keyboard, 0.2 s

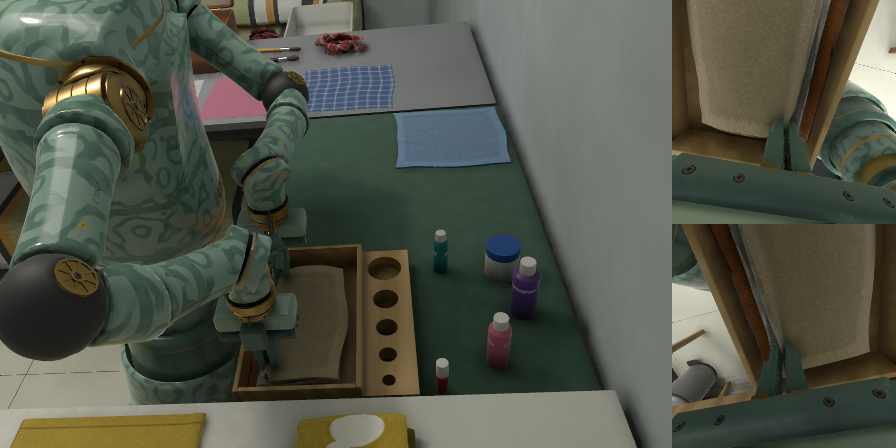R -177 725 582, 0 100 0, 100 0 -4, 6. L -172 726 780, -1 100 0, -100 -1 5, 4. Base. Camera 1537, -7 63 78, 99 10 0

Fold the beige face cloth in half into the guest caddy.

R> a1 z14 L> a1 z16
